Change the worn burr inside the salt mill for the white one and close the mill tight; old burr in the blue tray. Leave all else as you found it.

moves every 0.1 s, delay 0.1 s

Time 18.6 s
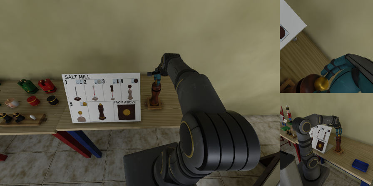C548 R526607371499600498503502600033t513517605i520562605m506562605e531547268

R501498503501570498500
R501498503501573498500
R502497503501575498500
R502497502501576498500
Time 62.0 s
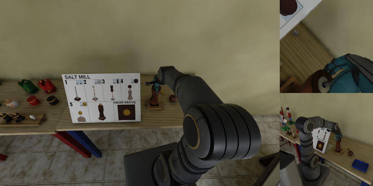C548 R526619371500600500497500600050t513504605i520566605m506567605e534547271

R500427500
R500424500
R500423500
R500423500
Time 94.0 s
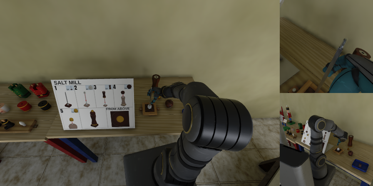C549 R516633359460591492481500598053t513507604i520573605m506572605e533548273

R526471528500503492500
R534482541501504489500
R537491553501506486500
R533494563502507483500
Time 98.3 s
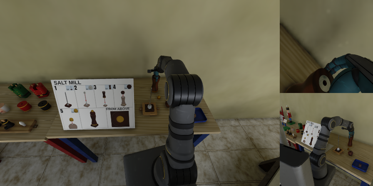C549 R527630404500600500497500600050t513508605i519570605m505571605e529559303

R496454482
R493444473
R491440465
R490439461
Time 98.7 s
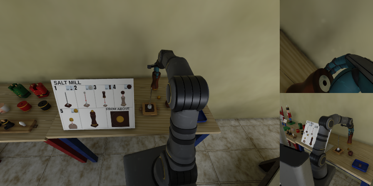C549 R526618400500600501497499600050t513508605i519570605m505571605e529555297

R489438459
R489438459
R489438459
R489438459499500500500
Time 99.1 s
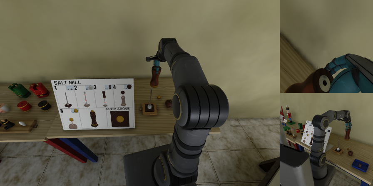C549 R523600387500600501497499600050t513508605i519570605m505571605e530550283

R489438459
R489438459
R489438459
R489440461
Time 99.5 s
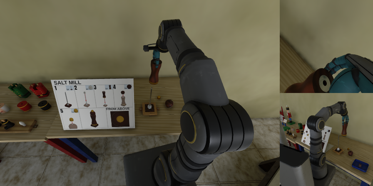C549 R520581375500600501497499600050t513508605i519570605m505571605e532548272

R490445463
R492458469
R493474475
R495496483
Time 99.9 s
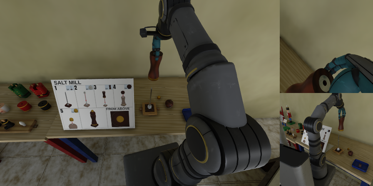C549 R517563363500600500497500600050t513508605i519570605m505571605e533548266

R497516490
R499537496
R500552499
R500560500
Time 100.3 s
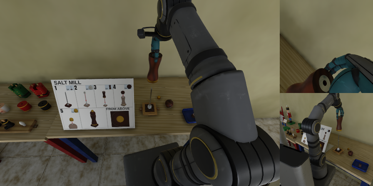C549 R515565358500600500497500600050t513508605i519570605m505571605e534549262

R500562500
R500561500
R501561500
R501560500
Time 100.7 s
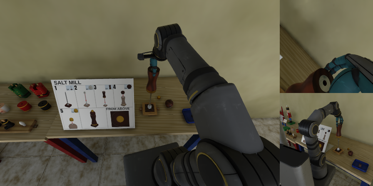C549 R515584358500600500497500600050t513508605i519570605m505571605e535549257

R501558500
R500549500
R500539501
R500524501
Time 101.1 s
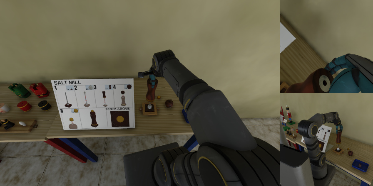C549 R515604358500600500497500600050t513508605i519570605m505571605e535550256

hold
hold
hold
hold
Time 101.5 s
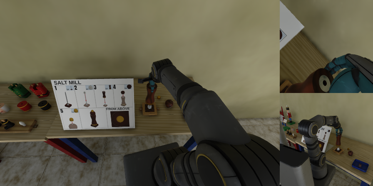C549 R515608358500600500497500600050t513508605i519570605m505571605e535549256

hold
R501501501500500499500
R500503501501500499500
R500506501
R500507501
R500507501
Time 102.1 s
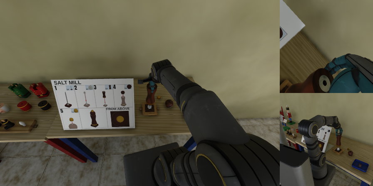C549 R515609358501600501497499600050t513508605i519570605m505571605e535549256

R501507501
R500507501
R501507501
R500507501
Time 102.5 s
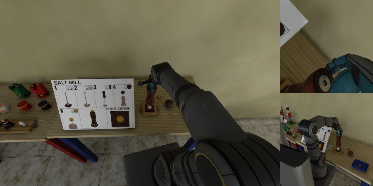C549 R515612358501600501497499600050t513508605i519570605m505571605e534549257

R500507501
R500508500i500493500m499491499
R501508500
R501508500
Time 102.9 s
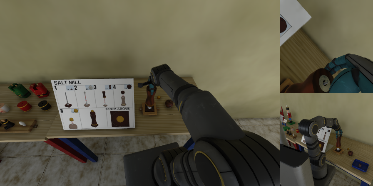C549 R515614359501600501497499600050t513508605i520570605m505571605e534549257

R501507501
R500507501
R500507501
R500507501
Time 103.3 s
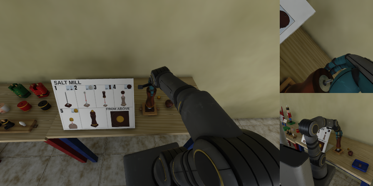C549 R515616358501600501497499600050t513508605i520570605m504571605e534549258

R500507501
R500507501
R501507500
R501507500
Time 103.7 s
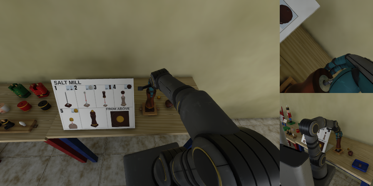C549 R515619359501600501497499600050t513508605i520571605m504571605e534549259

R501507500
R500507501
R500507501
R500507501
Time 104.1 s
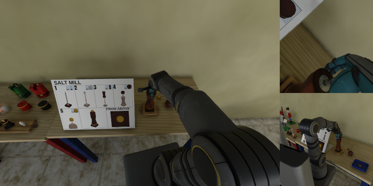C549 R515621358501600501497499600050t513508605i520571605m504571605e534549259

R501507501
R501507501
R501508500
R500508500
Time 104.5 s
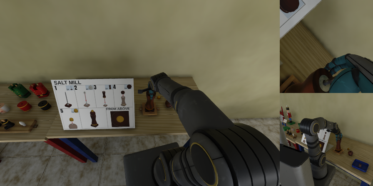C549 R515623359501600501497499600050t513508605i520570605m504571605e533549260

R500507500
hold
Rt499517498m501491498
hold
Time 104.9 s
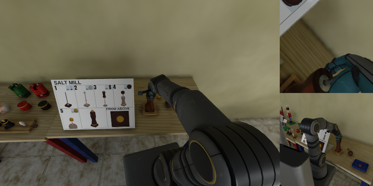C549 R515626358501600501497499600050t513508605i520570605m504571605e533549261

R500500501
hold
hold
hold
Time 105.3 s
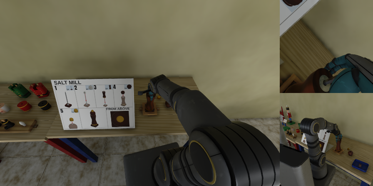C549 R515625358501600501497499600050t512508604i520570605m506571605e533549261

R501500501
hold
Rt501510499i500496500m500494499
Rt500502500i500499500m500499500
Rt500499500i500501500m500501500
Rt500499500i500502500m500502500
Rt500499500i500502500m500502500
Rt500498500i500503500m500503500
Rt500493500i500507500m500506500
Rt500494500i500506500
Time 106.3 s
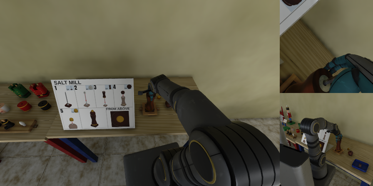C549 R515626358501600501497499600057t512504604i520574605m506574605e533549261

hold
Rt501499500
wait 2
R500492501i500501500m500501500
R501484501t500498500i500502500m500502500
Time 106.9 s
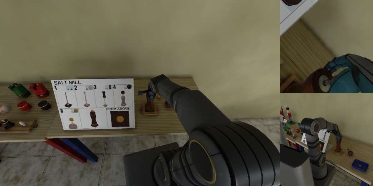C549 R515626358501600501497499600067t513499604i520579605m506579605e533549261

R505475502
R512473503
R523480506500499500500
R533492508500497500500
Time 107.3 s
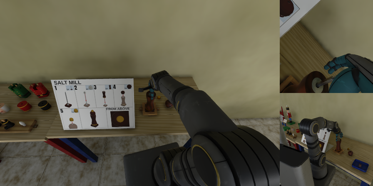C549 R516620359501600501497499600071t513498604i520581605m506580605e534549259

R546504512499496500500
R556514514499495500500
R562520515499496500500
R562523515500496500500
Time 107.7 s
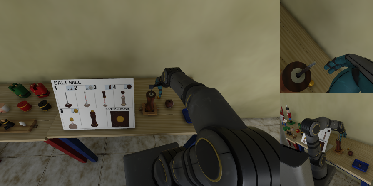C549 R528619362500600500493500600071t513497604i520581605m506581605e536549261

R553529513500496500500
R541535510500495500500
R527544507500495499500
R516549504500495499500
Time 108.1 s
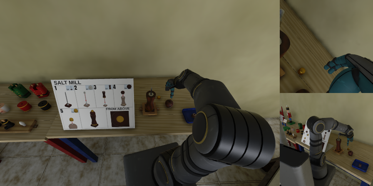C549 R546629366499600499488500599071t513497604i520581605m506581605e535549274

R508546502
R504537501501498499500
R501524500
hold
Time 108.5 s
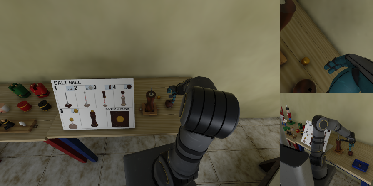C549 R549641367500600499484501599071t513497604i520581605m506581605e532550282

hold
R500501501
hold
hold
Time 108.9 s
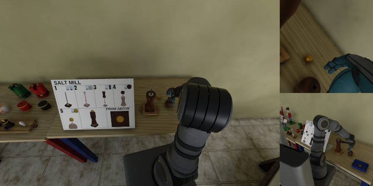C549 R549644367501600500484500599071t513497604i520581605m506581605e532550284

hold
R500506500
R500513500500500501500t500501500
R500521500t500505501i500498500m500497500
R500525500t500502500m500499500
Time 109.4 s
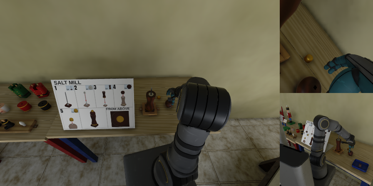C549 R549646367500600500484500599071t513498604i520581605m506581605e532550285

R500525500t500505500m500497500
R500522500t500499500m499500500
R500515500
Rm500501500
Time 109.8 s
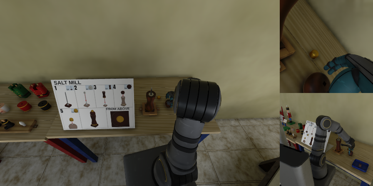C549 R549653367500600500484500599064t513502605i520579605m505578605e531552291

hold
Rt500501500i500498500m500497500
Rt500503500i500496500m500495500
Ri500496500m500495500
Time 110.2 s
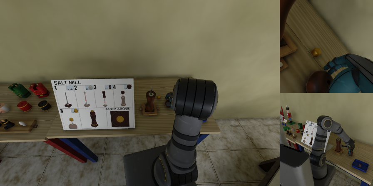C549 R549655367500600500484500599067t513499605i520578605m505578605e531553292

R501500501t500503500i500496500m500495500
Rt500503500i500496500m500495500
Ri500496500m500495500
Rt500503500i500496500m500495500
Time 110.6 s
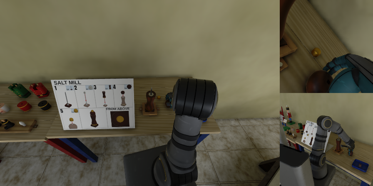C549 R549655367500600500484500599057t513503605i520573605m505572605e531553292

R500500500i500495500m500495500
Rt500498500i500495500m500501500
Ri500495500m500501500
Rt500504500i500499500m500498500
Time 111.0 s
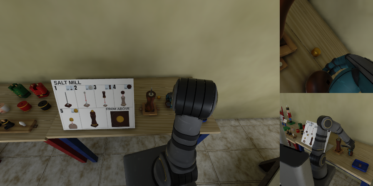C549 R549655367500600500484500599053t513503605i520568606m505569605e531553292

Rt500514500i499497500m500493499
Rt501521499i499493499m500490498
Ri499492499
Rt501519498i499490499m500490498
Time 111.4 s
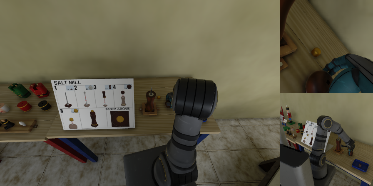C549 R549655367500600500484500599050t513506605i520568606m505568605e531553292

Rt501519498
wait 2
R500490500
R500479500
R500461501
R500446501
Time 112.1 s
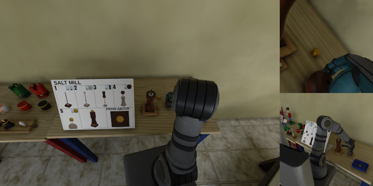C549 R549653367500600500484500599049t513506605i520567606m505567605e531552291

R500433501
R500426500
R501423500
R500423499
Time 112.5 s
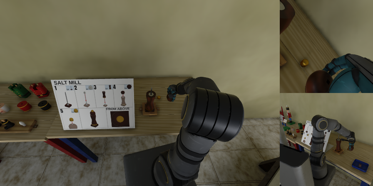C549 R549635367499600501483499599049t513506605i520567606m505567605e534549277

R493426498
R484431496
R468441493
R455452490499501500500
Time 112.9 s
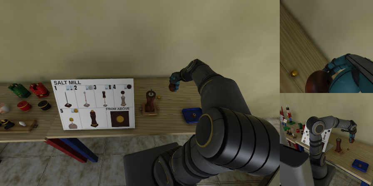C549 R546609366500600500484499599049t513506605i520567606m505567605e538549264

R442466488
R434477486
R435488486
R443496488
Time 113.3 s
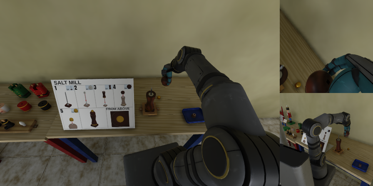C549 R531599363500600500485500599049t513506605i520567606m505567605e538549259

R459505491
R475511495
R488511498
R495508500500500500500
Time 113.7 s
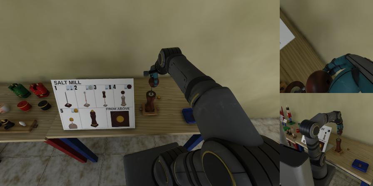C549 R516599359500600500485500599049t513506605i520567606m505567605e537549257

hold
R500501501
hold
hold
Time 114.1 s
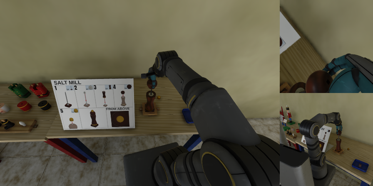C549 R515601359500600500485500599049t513506605i520567606m505567605e537549257

R501500501500501500500
R501502501500502500500
R501504501500503500500
R500505501
R500505501
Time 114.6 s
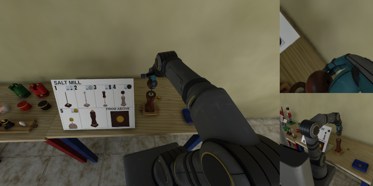C549 R515602359500600500487500599049t513506605i520567606m505567605e537549257

R500505501
R501505501
R501505501
R501504501
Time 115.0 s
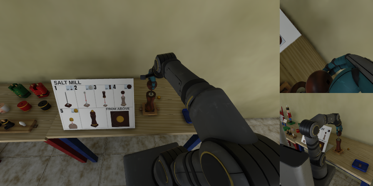C549 R515603359500600500488500599049t513506605i520567606m505567605e537549257

R501504501
R500504500
R500504500
R500504500
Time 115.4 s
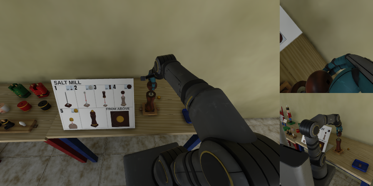C549 R515605359500600500488500599049t513506605i520567606m505567605e536549257

R500504501
R501504501
R501504501
R501504501
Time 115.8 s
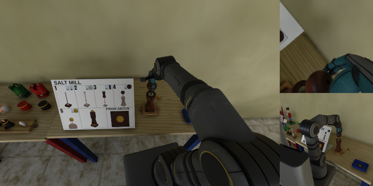C549 R515606359500600500488500599049t513506605i520567606m505567605e536549257

R500504501
R500505501
R500506501
R500507501
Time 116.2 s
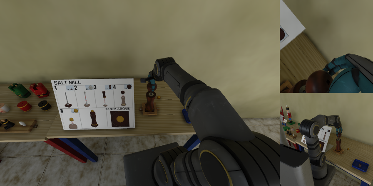C549 R515607359500600500488500599049t513506605i520567606m505567605e536549258

R500507501
R500508500
R501508500
R501508501
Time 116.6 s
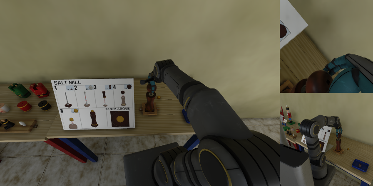C549 R515610359500600500488500599049t513506605i520567606m505567605e536549258

R501507501
R500507501
R500508500
R500508501
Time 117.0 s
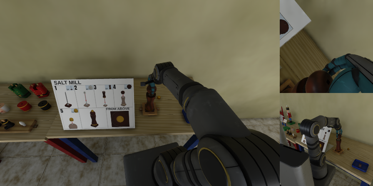C549 R515612359500600500488500599049t513506605i520567606m505567605e536549258

R500508501
R500507501
R501507501
R501507501
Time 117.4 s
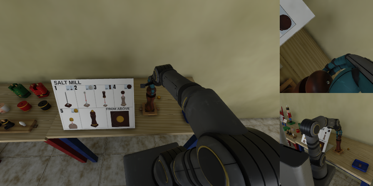C549 R515615359500600500488500599049t513506605i520567606m505567605e536549259

R501508501
R500507500
hold
R500500501
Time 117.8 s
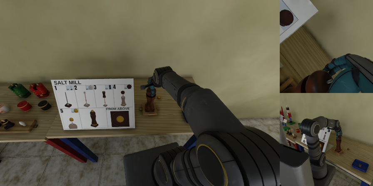C549 R515617359500600500488500599049t513505605i520567606m505567605e536549259

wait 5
Rt500519498i500491499m500491498
Rt500509500i500496500m500496500
Rt500499500i499500500m500500501
Ri499501500m500501500
Rt500499500i500502500m500502500
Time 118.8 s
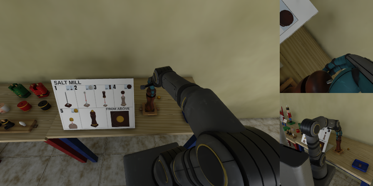C549 R515617359500600500488500599053t513503605i520568606m505568606e536549260

Rt500499500i500502500m500502499
Rt500497500i500503500m500503500
Rt500493500i500510500m500509500
Rt500495500i500509500m500509500
Rt500499500
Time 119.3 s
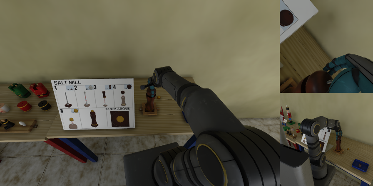C549 R515617359500600500488500599065t513498605i520576606m505575606e536549260

Rt500502500
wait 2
R500498500
R500492500
R500482500
